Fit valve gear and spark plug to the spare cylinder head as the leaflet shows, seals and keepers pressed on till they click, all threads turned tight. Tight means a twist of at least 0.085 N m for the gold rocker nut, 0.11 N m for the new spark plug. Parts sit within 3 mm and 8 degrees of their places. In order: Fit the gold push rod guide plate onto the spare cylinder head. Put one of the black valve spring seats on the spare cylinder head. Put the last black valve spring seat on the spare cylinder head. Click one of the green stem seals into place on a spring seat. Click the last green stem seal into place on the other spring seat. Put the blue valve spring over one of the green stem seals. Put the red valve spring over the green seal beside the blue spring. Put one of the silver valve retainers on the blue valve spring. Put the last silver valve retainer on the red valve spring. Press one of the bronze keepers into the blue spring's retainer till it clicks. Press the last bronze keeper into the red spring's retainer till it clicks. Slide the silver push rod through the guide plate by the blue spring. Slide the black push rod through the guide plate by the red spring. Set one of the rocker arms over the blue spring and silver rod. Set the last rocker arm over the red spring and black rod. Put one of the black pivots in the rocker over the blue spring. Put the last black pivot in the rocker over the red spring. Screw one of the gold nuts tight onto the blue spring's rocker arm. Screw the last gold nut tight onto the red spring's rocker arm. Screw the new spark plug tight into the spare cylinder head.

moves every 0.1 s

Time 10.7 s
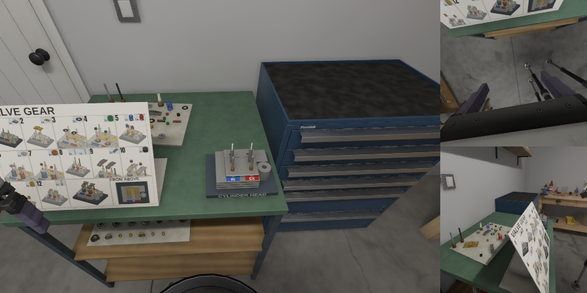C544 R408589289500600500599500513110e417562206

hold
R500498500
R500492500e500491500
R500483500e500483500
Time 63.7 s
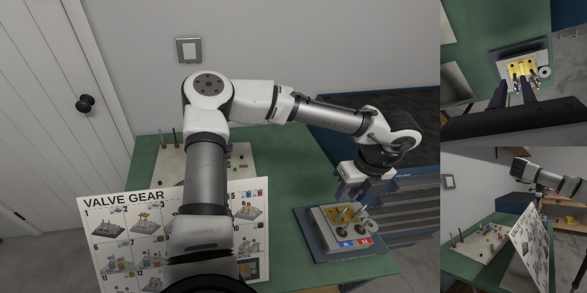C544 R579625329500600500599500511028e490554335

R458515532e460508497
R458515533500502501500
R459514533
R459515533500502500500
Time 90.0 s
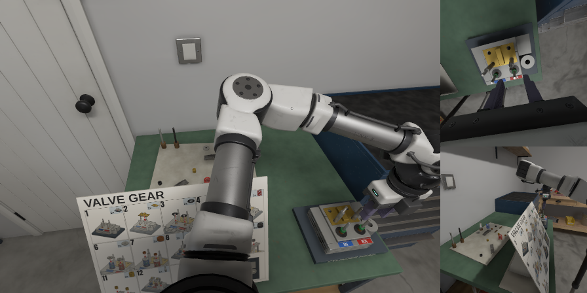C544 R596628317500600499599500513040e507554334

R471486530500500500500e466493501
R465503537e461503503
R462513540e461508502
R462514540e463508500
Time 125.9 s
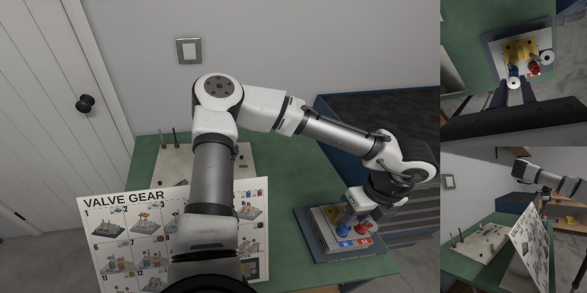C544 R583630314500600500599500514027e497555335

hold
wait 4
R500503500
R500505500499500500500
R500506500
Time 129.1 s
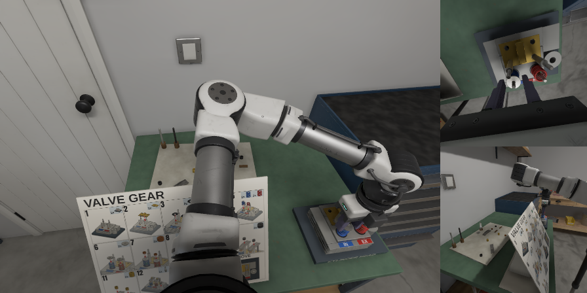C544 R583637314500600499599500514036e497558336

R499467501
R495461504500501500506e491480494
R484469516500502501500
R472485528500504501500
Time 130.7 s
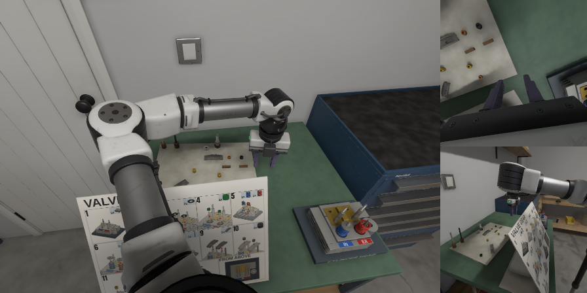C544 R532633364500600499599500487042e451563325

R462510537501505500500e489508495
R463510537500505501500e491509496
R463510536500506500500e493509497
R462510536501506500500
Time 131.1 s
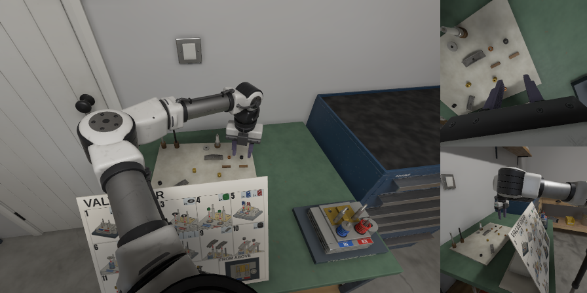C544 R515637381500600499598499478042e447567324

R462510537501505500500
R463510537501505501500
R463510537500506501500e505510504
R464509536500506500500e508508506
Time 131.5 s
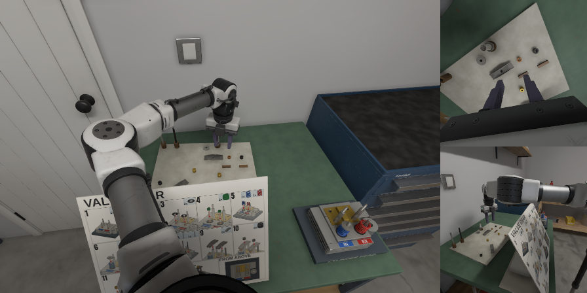C544 R499642397500600499595500470042e447572324

R466509534501505500500e508509505
R468508531501505501500e511510507
R477506523501504501500e510507506
R487504515
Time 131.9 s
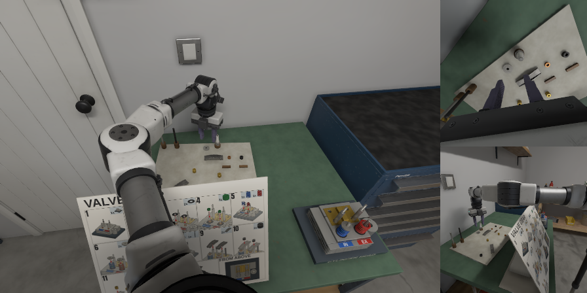C544 R486646409500600499593500463042e451576327

R494502508501501500500
R497500504
R499500502
hold
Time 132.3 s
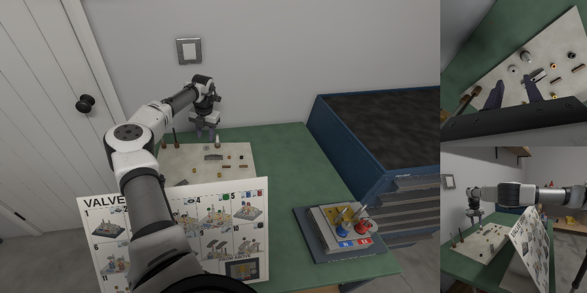C544 R484646412500600500593500462042e453577328

hold
hold
hold
Re501493500
Re503486501
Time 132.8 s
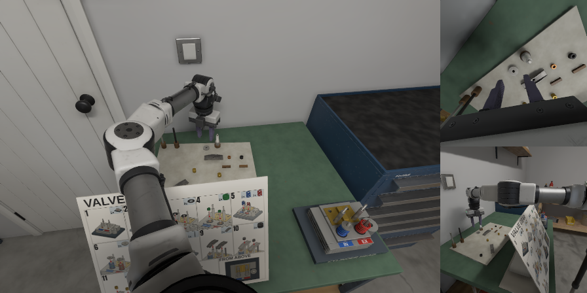C544 R484646412500600500593500462042e453576328

Re504481500
Re507479502
Re508480502
Re507485502
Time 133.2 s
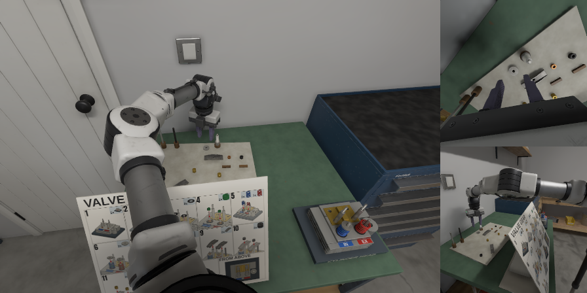C544 R484646412500600500593500463042e456567329

R500499500
hold
hold
hold
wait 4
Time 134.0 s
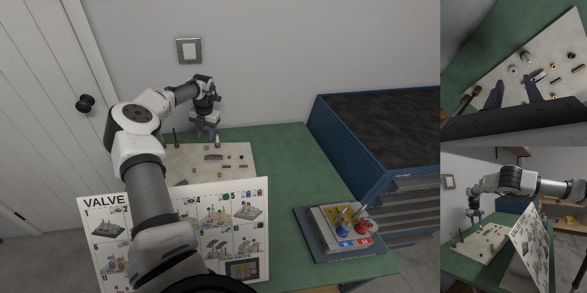C544 R484646412500600500593500463042e456565329

R500509500500500500497
R500519500
R500528500
R500530500
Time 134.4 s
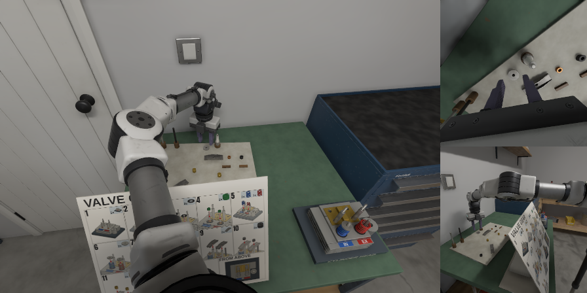C544 R484655412500600500593500463039e457570329

R500527500500500500497e504513503
R499520500
R500510500
hold
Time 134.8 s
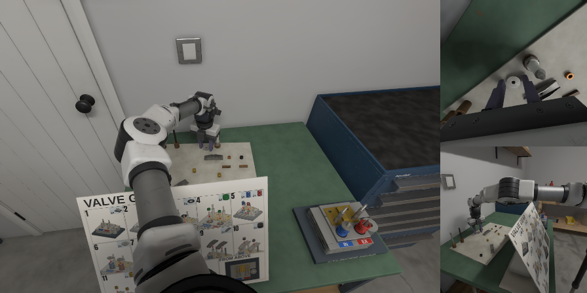C544 R484662412500600500593500463036e458575330

hold
R500500500500500500497
hold
R500500500500500500497
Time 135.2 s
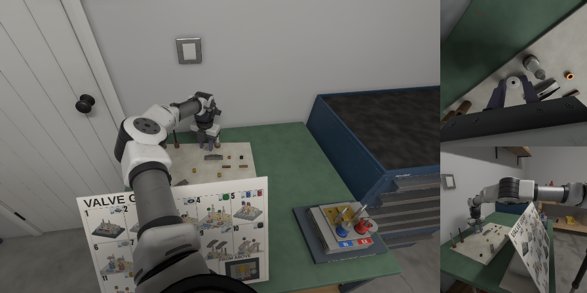C544 R484662412500600500593500463030e458575330

hold
R500499500500500500497
hold
R500500500500500500497
hold
R500500500500500500497
R500500500500500500497
R500500500500500500497
hold
R500500500500500500497
R500499500
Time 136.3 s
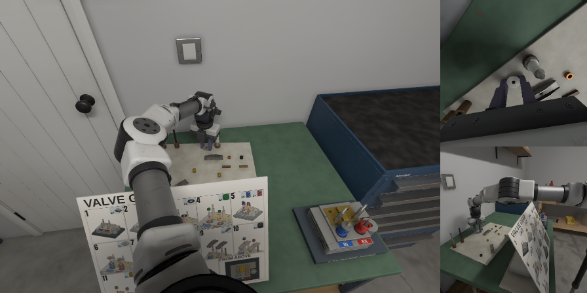C544 R484662412500600500593500463026e458575330

R500491500
R500480500
R500465500
R502455498e497473496
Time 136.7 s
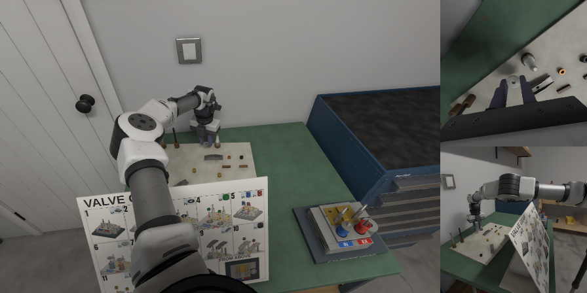C544 R484653412500600500593500463026e456570329

R512456490500498500500e496467493
R524463480500497500500e495467491
R534476472500496500500e495471490
R539487467500495500500e497477492
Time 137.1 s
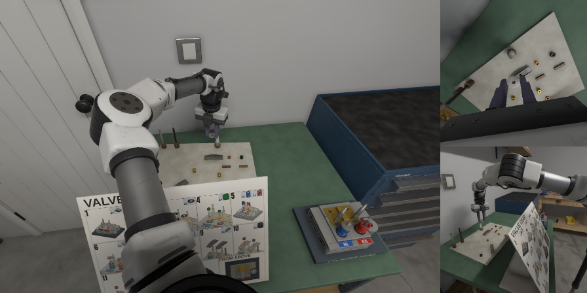C544 R493638404500600501594500466026e454556326

R542493465499494500500
R543494464499494499500e498491496
R543493464500495499500e499495498
R542494464500495500500e499502500
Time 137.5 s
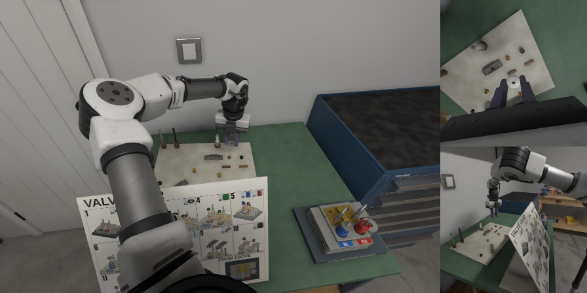C544 R511635389500600501597500474026e454551323

R543493464499494500500e503502502
R543494465499494499500e506505505
R542493465500495499500e509503506
R542493464500494500500e513498506
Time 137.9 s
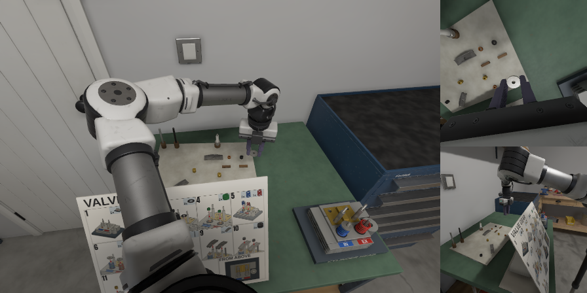C544 R529631373500600500598500483026e456552325

R542493464499494500500e515504509
R543493465499495500500e518505510
R543493465500495499500e523498509
R543493464500494499500e527493508
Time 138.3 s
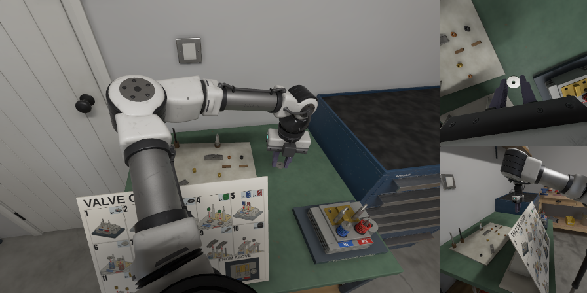C544 R548628358500600500600500491026e464552329

R543493464499494500500e528494508
R542493464499495500500e530507511
R542493464500495500500e532509511
R542493465500494499500e535501508
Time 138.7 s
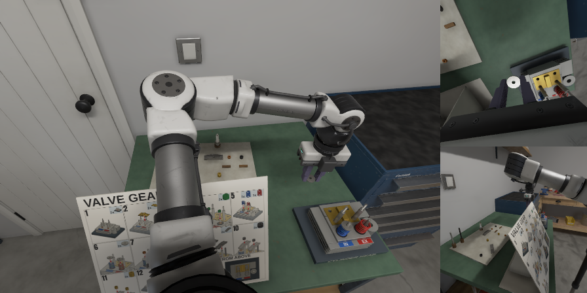C544 R566625342500600500600500500026e478552333

R543492465500494499500e539493504
R542492464500495500500
R542493464500495500500
R541495465500495499500
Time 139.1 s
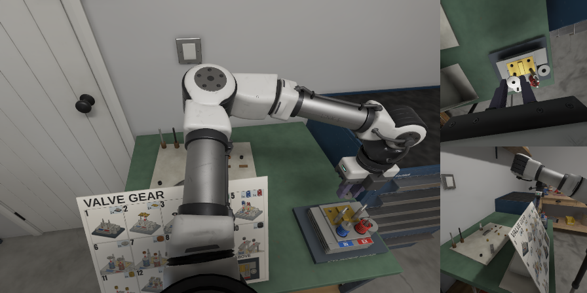C544 R584622326500600500600500508026e496550334

R536505469499495499500e539500498
R529515476499496500500
R517518487500498500500
R506517496
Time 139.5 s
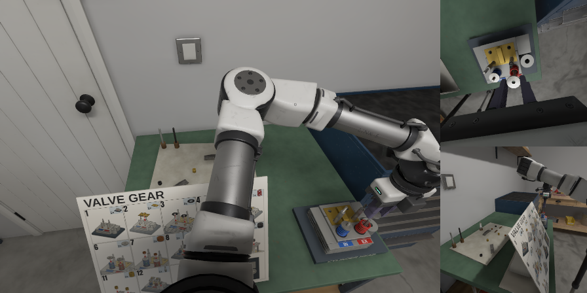C544 R596627316499600500599501514026e510552333

R500511500
R499506500
hold
hold
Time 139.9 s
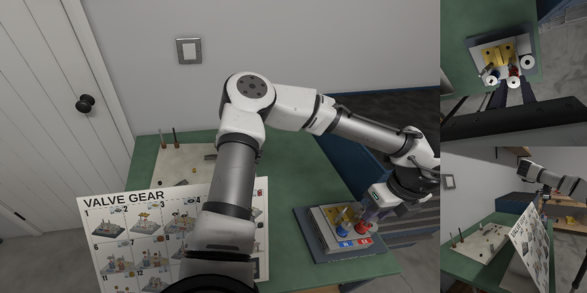C544 R596630316500600500599500514026e510554334

R500500500
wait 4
R500502500
R500505499
R500506499
R500505500
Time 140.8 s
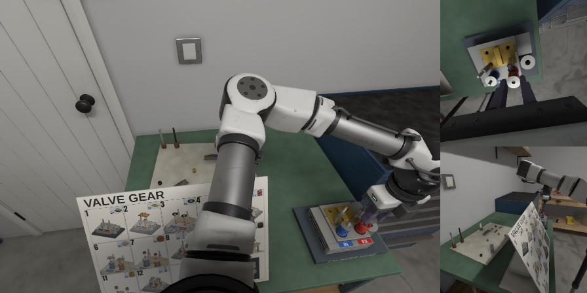C544 R596632316500600500599500514026e510555334

R500504500
R500504500
hold
hold
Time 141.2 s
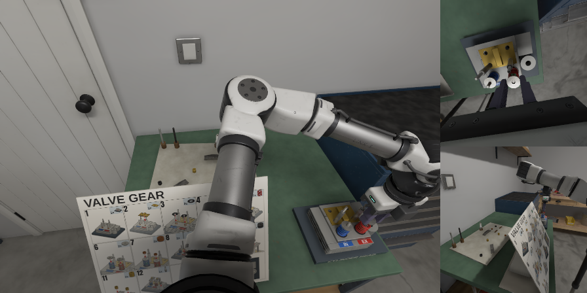C544 R596633316500600500599500514026e510556334

hold
R500505500
R500509500
R500509500
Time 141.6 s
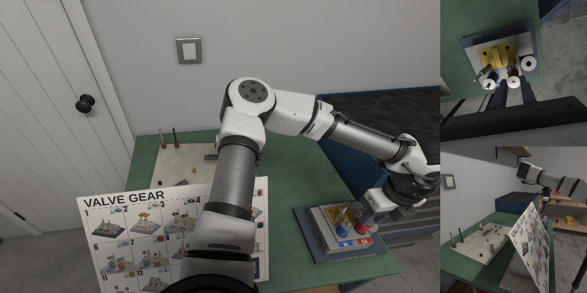C544 R596635316500600500599500514026e511557335

R500507500e501500500
R500506500
R500505500
R500505500
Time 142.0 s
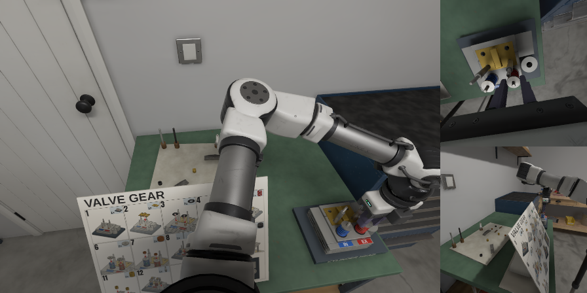C544 R597637316500600500599500514026e511557335

hold
hold
R500504500500500500510
hold
hold
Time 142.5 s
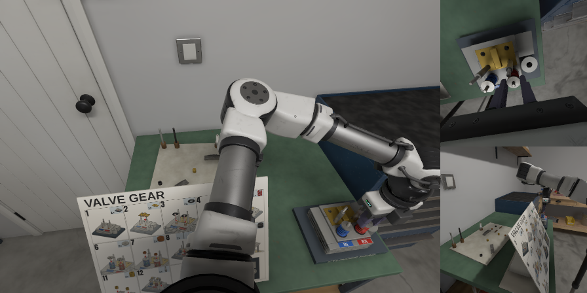C544 R597637316500600500599500514026e511557335

hold
hold
hold
hold
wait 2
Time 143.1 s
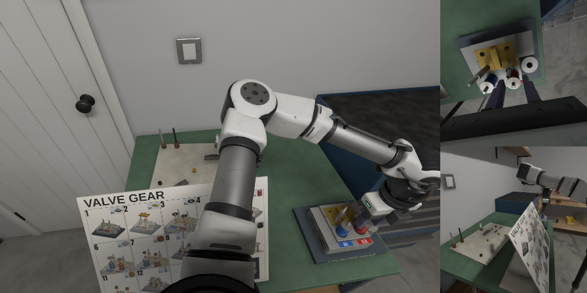C544 R597638316500600500599500514036e511558335

R500494500
R500490500
R500496500
R500505500
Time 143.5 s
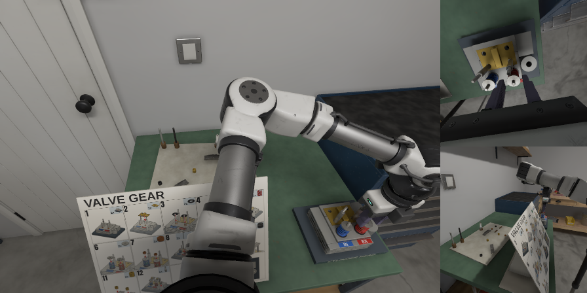C544 R597636316500600500599500514036e511557335

R500510500
R500510500
R500506500
hold
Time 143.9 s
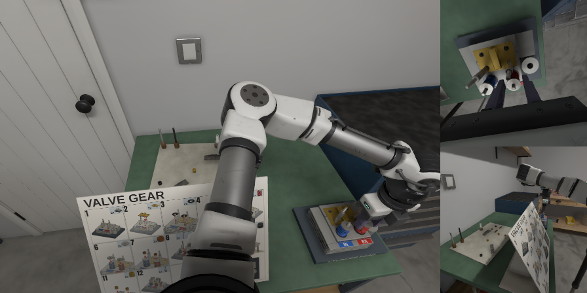C544 R596640316500600500599500514036e511559335

hold
R500500500500500500464
hold
hold
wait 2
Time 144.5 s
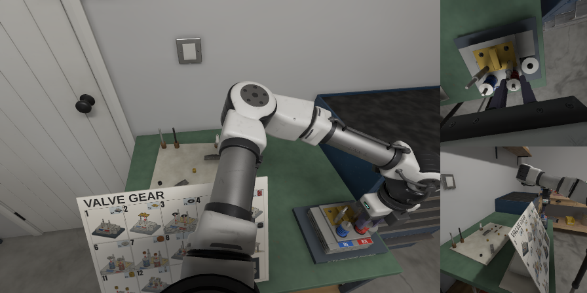C544 R597640316500600500599500514026e511559335

hold
R500500500500500500508
hold
hold
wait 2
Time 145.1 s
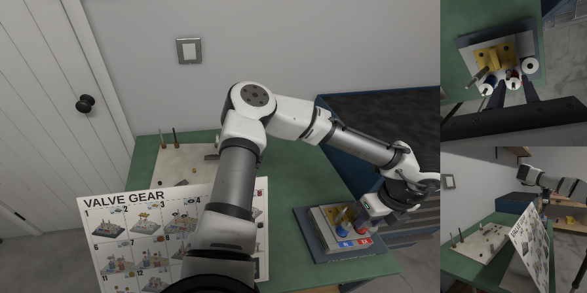C544 R597640316500600500599500514034e511559335

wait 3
R500498500
R500493500
R500489500
R500489500e499492498
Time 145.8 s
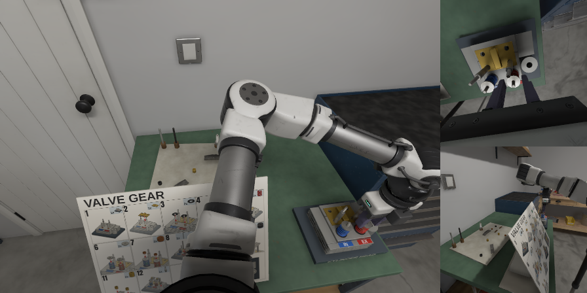C544 R596637316500600500599500514034e511558335

R500492500
hold
hold
R500500500500500500476
hold
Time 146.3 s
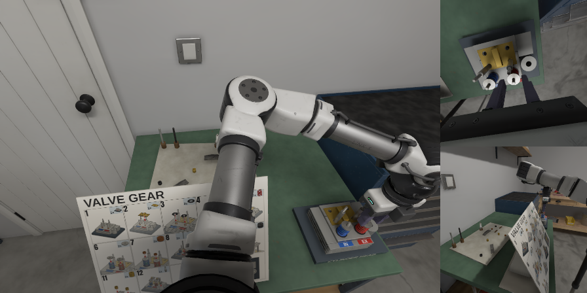C544 R596635316500600500599500514034e511556334

hold
hold
hold
hold
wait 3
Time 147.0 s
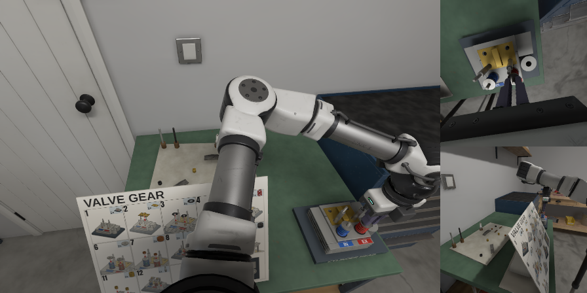C544 R596635316500600500599500514010e511556334

R500502500
R500504500
R500505500
R500504500
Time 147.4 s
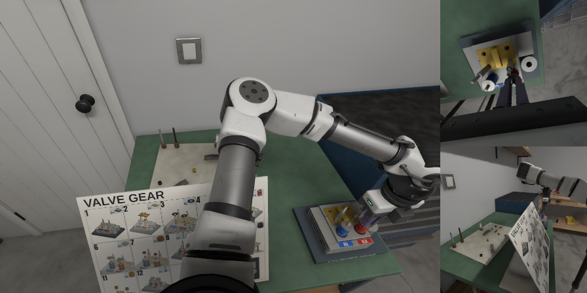C544 R596636316500600500599500514010e511557335

R500499500
R500495500500500500526
R500495500
hold
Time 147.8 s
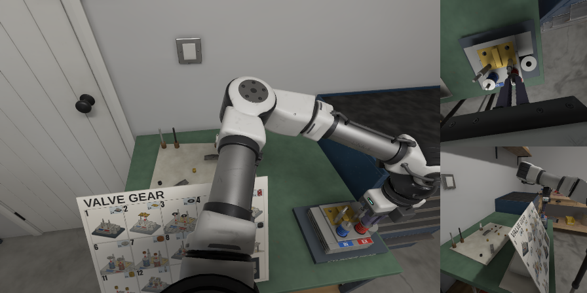C544 R596635316500600500599500514010e511556335

hold
hold
hold
hold
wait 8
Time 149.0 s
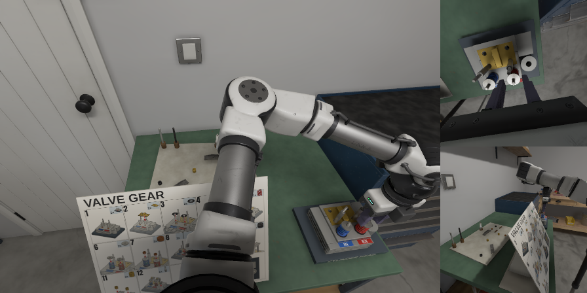C544 R596635316500600500599500514036e511556334

R500491500
R499481501500500500493
R495469505500498500500e492482496
R489465510500496500500e483489499
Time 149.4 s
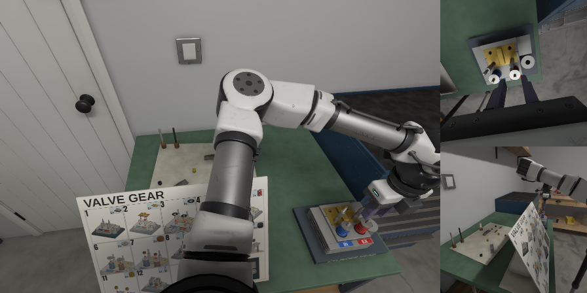C544 R595625317500600500599500516029e509552334

R477478521500492500500e471504504
R466498532500489500500e462509505
R461509537500487500500e459506503
R460511537500486500500e460504500
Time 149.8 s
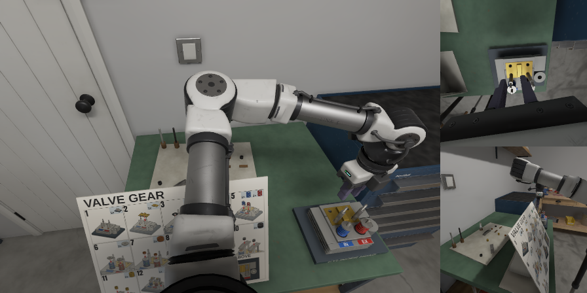C544 R581624330501600500595499532029e494554335

R461511536500487500500e462504498
R461512536500487501500e465506497
R461512536500487501500e465504495
R461511536500487500500e468504494
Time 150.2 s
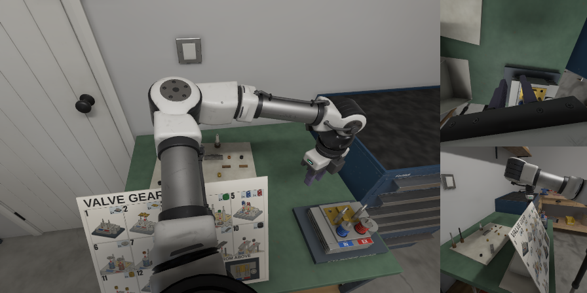C544 R564629346500600500587500550029e478556334

R461510536500487500500e471506494
R461511537500487500500e472505493
R461512537500487500500
R461512536500487500500
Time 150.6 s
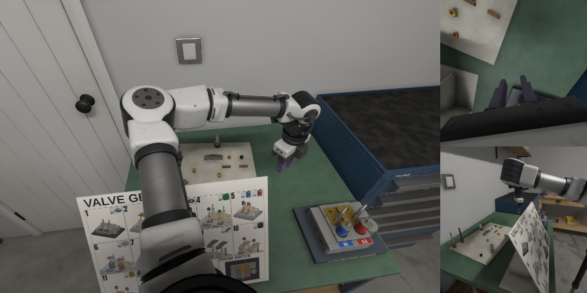C544 R547634362500600500575500566029e465558331

R461511535500487500500
R461510536500487501500e484504494
R461511536500487501500
R461511536501486500500
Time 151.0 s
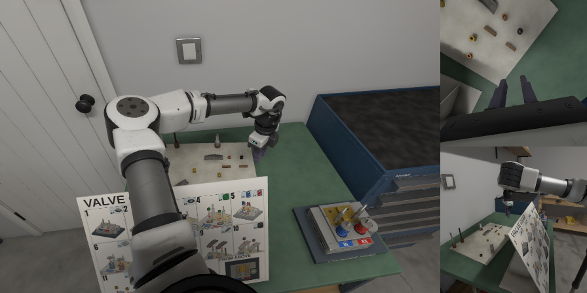C544 R531639378500600499561500579029e458562329

R461512536501486500500
R461511536500487500500e493509498
R463511534500488500500e496507499
R467509531501489500500
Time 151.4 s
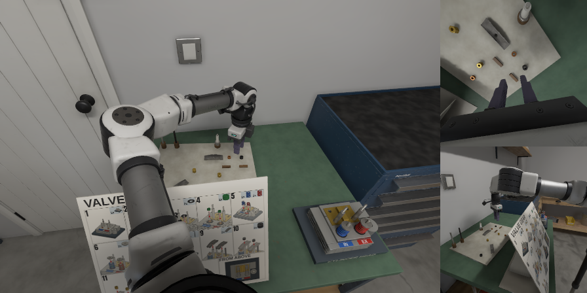C544 R514643393501600499544500590029e455566328

R476507522501492501500
R485504514500495501500
R492502508500497500500
R496501504
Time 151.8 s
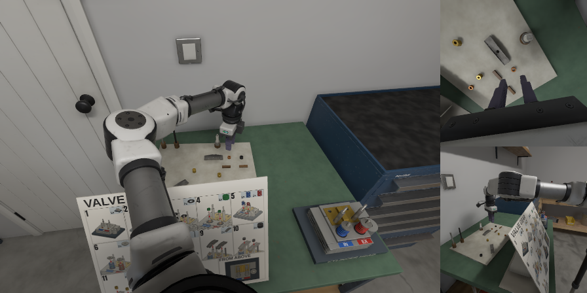C544 R508645399500600499538500593029e455569328

hold
hold
hold
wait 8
R500510500500500500493
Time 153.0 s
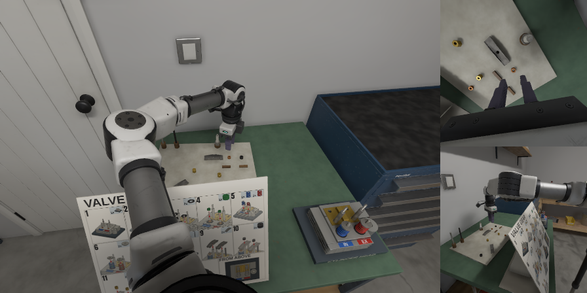C544 R508645399500600500538500593029e455569328

R500520500
R500528500e502513502
R499531501e503512502
R499528500e501514503
